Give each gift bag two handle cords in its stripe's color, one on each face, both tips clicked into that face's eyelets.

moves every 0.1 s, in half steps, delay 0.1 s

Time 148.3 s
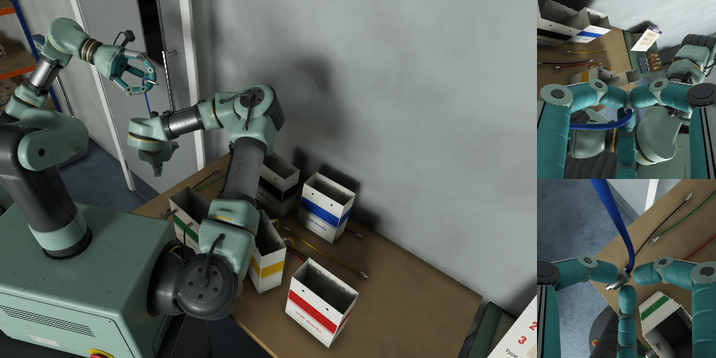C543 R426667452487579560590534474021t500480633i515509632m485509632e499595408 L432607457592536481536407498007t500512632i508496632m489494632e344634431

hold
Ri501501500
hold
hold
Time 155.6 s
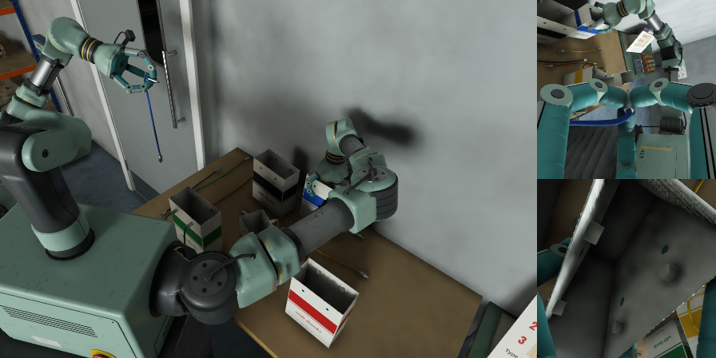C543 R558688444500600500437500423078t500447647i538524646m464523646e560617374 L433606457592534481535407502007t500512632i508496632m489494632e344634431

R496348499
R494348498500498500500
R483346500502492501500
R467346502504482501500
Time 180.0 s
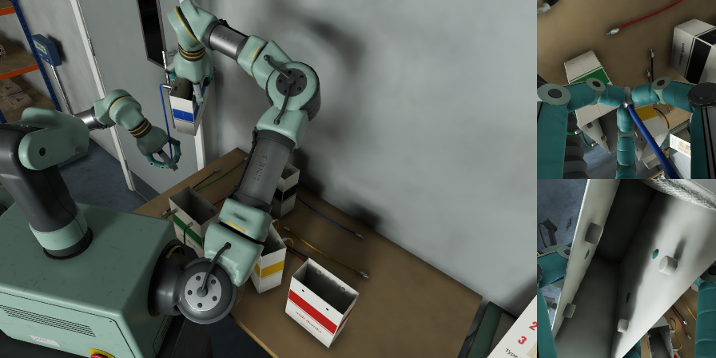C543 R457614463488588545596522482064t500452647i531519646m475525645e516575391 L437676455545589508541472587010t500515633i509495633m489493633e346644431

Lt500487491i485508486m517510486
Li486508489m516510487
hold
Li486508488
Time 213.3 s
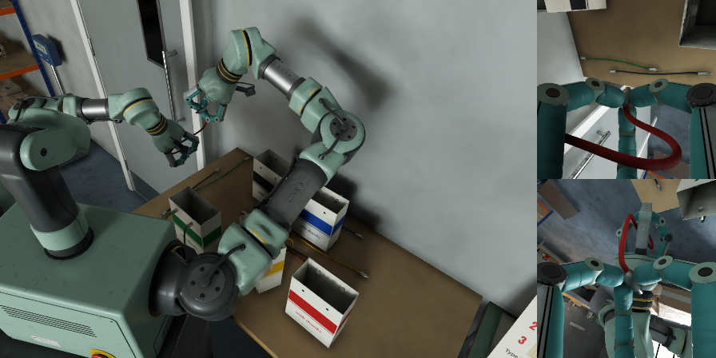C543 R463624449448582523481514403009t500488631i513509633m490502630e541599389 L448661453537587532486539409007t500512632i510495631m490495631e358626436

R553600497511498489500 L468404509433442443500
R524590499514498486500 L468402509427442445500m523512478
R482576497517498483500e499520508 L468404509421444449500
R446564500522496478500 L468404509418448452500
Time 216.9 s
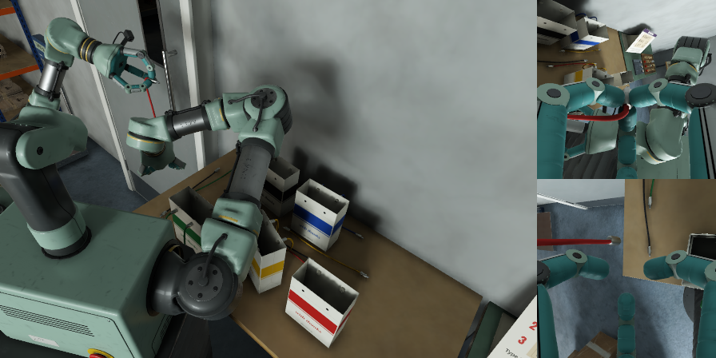C543 R435663442490584554528554421036t500474632i523513632m477513632e508595406 L432606457592534481535406502007t500512632i510495632m490495632e352641433

R623512452477444467500t500486511i515509513m485509513
R609508460481434467500t500475513i521512512m480512512
R598504466484426465500t500475509i523513507m477513507
R587502472488418465500t500473503i522512502m478512502
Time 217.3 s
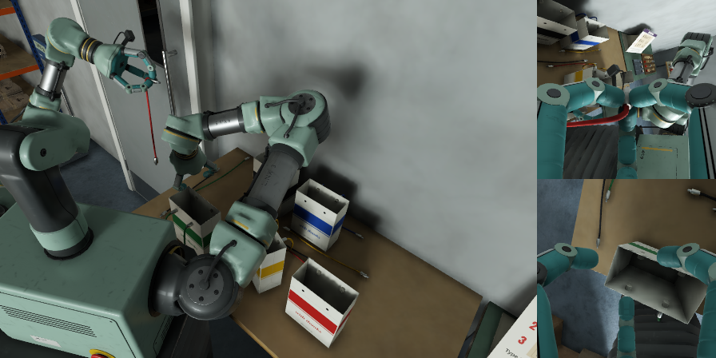C543 R456666434493592539561535429071t500458643i538522644m462522644e526591396 L433606457592534481535406502007t500512632i510495632m490495632e352641433

R581500475487416467500t500483500 L501498496
R579502476489414470500
R579500476489412470500
R579502476490410472500m499501500
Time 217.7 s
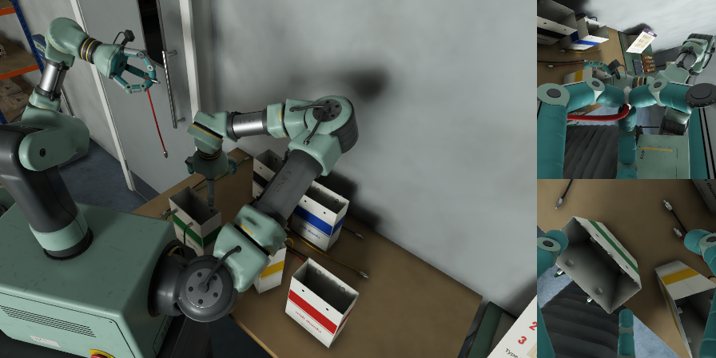C543 R471667429495596529593516466120t500432646i559534646m441534646e537589387 L433606457592534481535406502007t500512632i510495632m490495632e352641433

R579500476489410474500
R577502475487410478500 Li478513479
R577500475489410480500e535496456
R579500476488408482500
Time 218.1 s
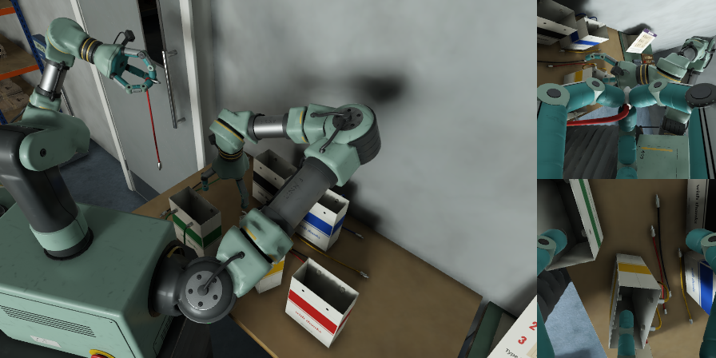C543 R485668425497598520598500518122t500431646i560534646m440534646e545588379 L433606457592534481535406502007t500512632i510495632m490495632e352641433

R579500476487408484500
R579500476486408486500
R577502475486408486500
R574502476487410488500e532522470
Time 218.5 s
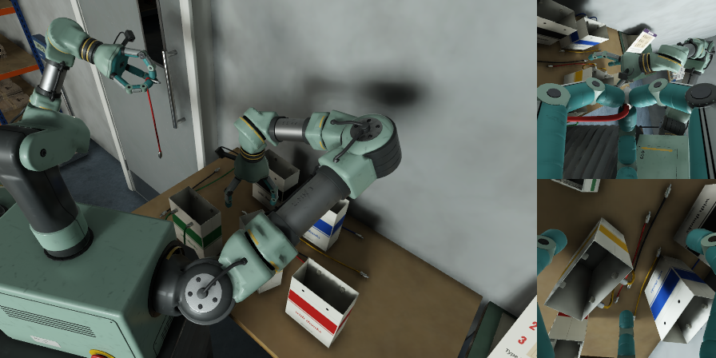C543 R498668421497599511575495566122t500431646i560534646m440535646e551588371 L433606457592534481535406502007t500512632i510495632m490495632e352641433

R569500478489416491500e528522473
R557500482489432496500e523520479
R543498485491448496500e516516487
R525498491494468498500e510516497
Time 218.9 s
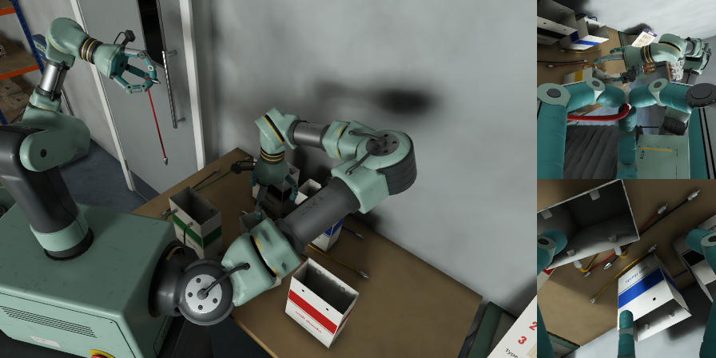C543 R511669417499600503533498594122t500431646i560534646m440535646e557591364 L433606457592534481535406502007t500512632i510495632m490495632e353641433

Re507518503
hold
R499498497
hold
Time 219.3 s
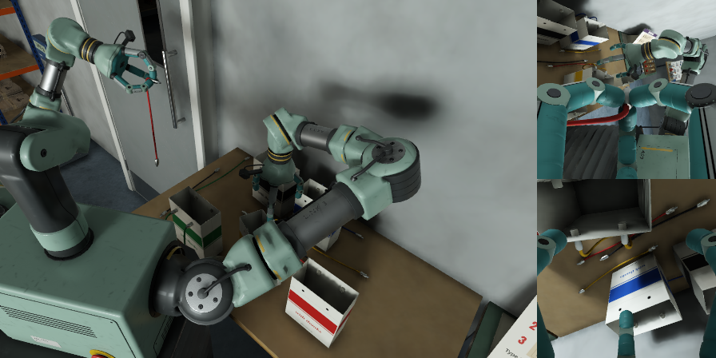C543 R514669416500600500520500598122t500431646i560534646m440535646e559593363 L433606457592534481535406502007t500512632i510495632m490495632e352641433

hold
hold
R499498497500498500500
R496496499
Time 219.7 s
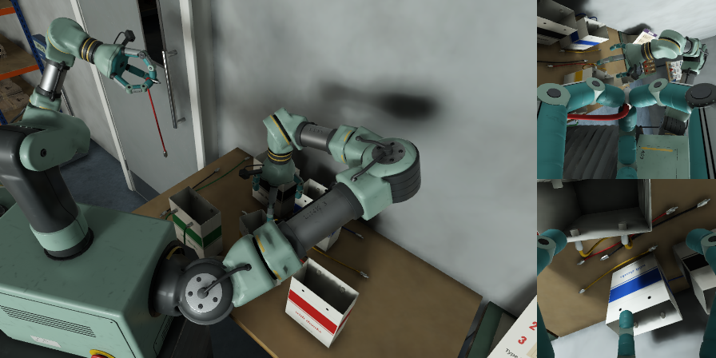C543 R514669416500600500520500598122t500431646i560534646m440535646e559594363 L433606457592534481535406502007t500512632i510495632m490495632e352641433

hold
hold
R499498497
hold
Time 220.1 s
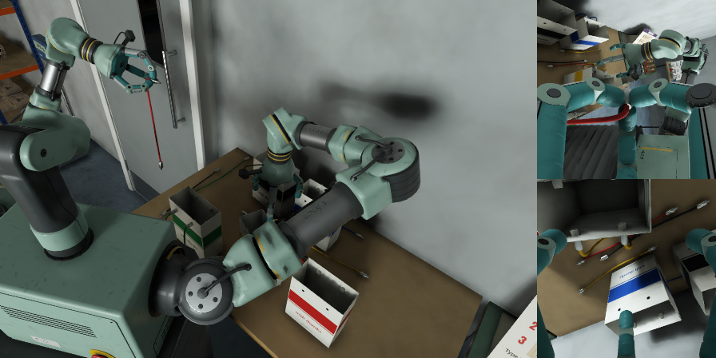C543 R514669416500600500519500598122t500431646i560534646m440535646e559593363 L433606457592534481535406502007t500512632i510495632m490495632e352641433

hold
B500500497
B500500488
B501500473
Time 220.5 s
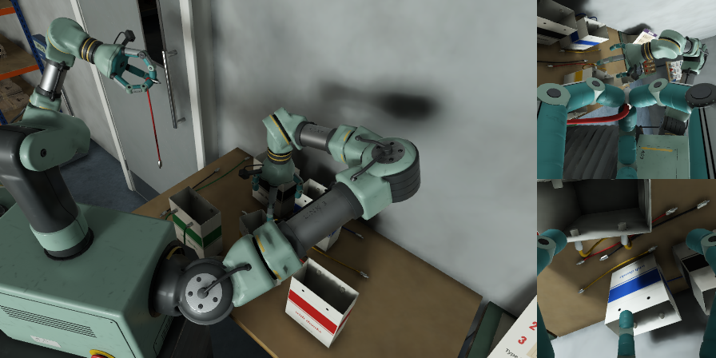C543 R514669416500600500519500598122t500431646i560534646m440535646e559593363 L433606457592534481535406502007t500512632i510495632m490495632e353641434

B501500457
B501500443
B501500433
B501500426
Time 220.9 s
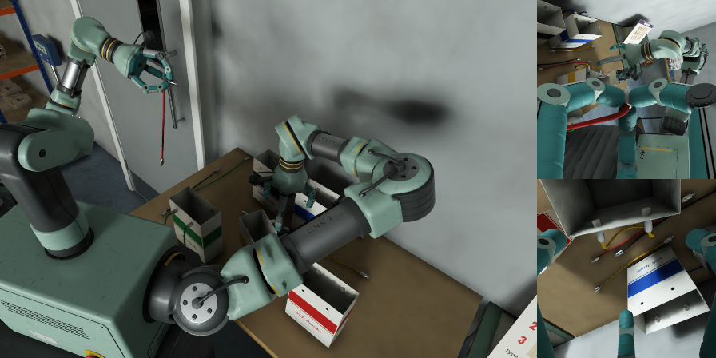C543 R523669407500600500529500596122t500431646i560534646m440535646e562593349 L447606457589534471535406498007t500512632i510495632m490495632e365641441

B501500423
B501499423
B502499427
B502500435
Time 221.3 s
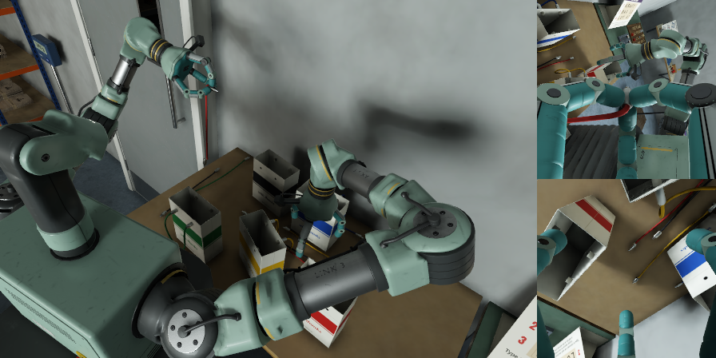C543 R539669385500600500549500587122t500431646i560534646m440535646e564594321 L475606450581534453534406491007t500512632i510495632m490495632e391641453

B501500446
B500500459
B500500474
hold
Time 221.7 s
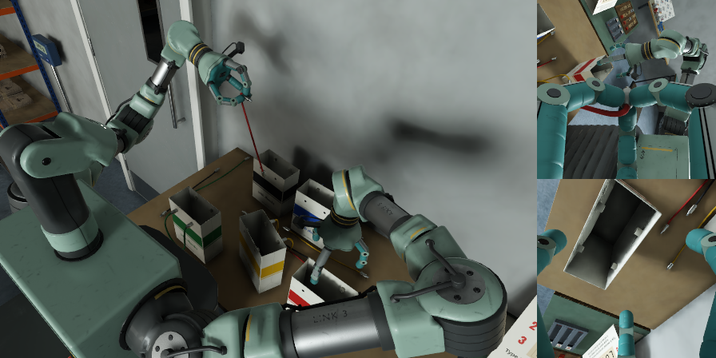C543 R547669367500600500562500578122t500431646i560534646m440535646e562594300 L494606441573534441532407485007t500512632i510495632m490495632e412641457

hold
hold
hold
Lt500483486i477512479m523512479
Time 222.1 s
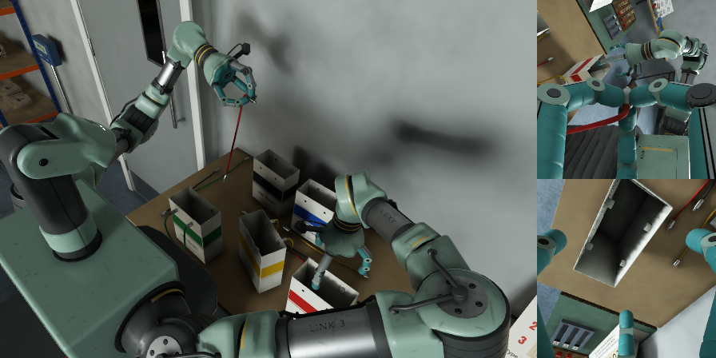C543 R547669365500600500564500577122t500431646i560534646m440535646e562594298 L496606440572534439532406485007t500512632i510495632m490495632e414641458

hold
hold
hold
hold
